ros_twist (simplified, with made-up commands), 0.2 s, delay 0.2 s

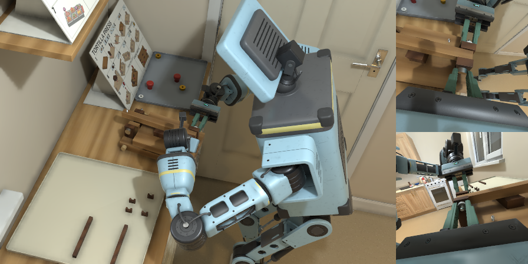R 364 -70 101, 18 98 -1, 98 -18 -1, 18. L 383 24 103, -11 -66 -74, -99 16 -1, 21. Base. Camera 266 1234 1380, 5 -71 -71, -98 -17 10

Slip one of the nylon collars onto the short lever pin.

right_twist: {linear: {x: -0.008, y: -0.025, z: 0.000}, angular: {x: 0.00, y: 0.00, z: 0.00}}
right_gripper: {position: 0.030}
left_twist: {linear: {x: 0.003, y: 0.002, z: 0.000}, angular: {x: 0.00, y: 0.00, z: 0.00}}
left_gripper: {position: 0.035}
cmd_vel: {linear: {x: 0.000, y: 0.000}, angular: {z: 0.00}}
